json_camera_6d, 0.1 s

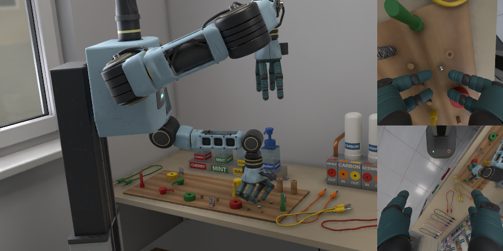R 215 -94 1258, 8 97 24, 2 -24 97, 112, tips 19 -66 131, 19 66 131, -19 66 131, -19 -66 131. L 229 265 1613, 8 97 23, -77 21 -60, 23, tips 19 20 109, 19 -20 109, -19 -20 109, -19 20 109. Base. Camera 1482, -8 -97 -24
{"right": {"position": [0.215, -0.094, 1.258], "rotation": [-0.996, 0.076, 0.036, 0.016, -0.238, 0.971], "gripper": 0.112, "thumb": [0.019, -0.066, 0.131], "index": [0.019, 0.066, 0.131], "middle": [-0.019, 0.066, 0.131], "ring": [-0.019, -0.066, 0.131]}, "left": {"position": [0.229, 0.265, 1.613], "rotation": [0.630, 0.133, -0.765, -0.773, 0.206, -0.600], "gripper": 0.023, "thumb": [0.019, 0.020, 0.109], "index": [0.019, -0.020, 0.109], "middle": [-0.019, -0.020, 0.109], "ring": [-0.019, 0.020, 0.109]}, "base": [0.000, 0.000, 0.000]}

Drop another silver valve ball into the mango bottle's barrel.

{"right": {"position": [0.215, -0.094, 1.258], "rotation": [-0.997, 0.075, 0.035, 0.017, -0.236, 0.972], "gripper": 0.112, "thumb": [0.019, -0.066, 0.131], "index": [0.019, 0.066, 0.131], "middle": [-0.019, 0.066, 0.131], "ring": [-0.019, -0.066, 0.131]}, "left": {"position": [0.229, 0.265, 1.614], "rotation": [0.648, 0.126, -0.751, -0.757, 0.211, -0.618], "gripper": 0.023, "thumb": [0.019, 0.020, 0.108], "index": [0.019, -0.020, 0.109], "middle": [-0.019, -0.020, 0.109], "ring": [-0.019, 0.020, 0.109]}, "base": [0.000, 0.000, 0.000]}
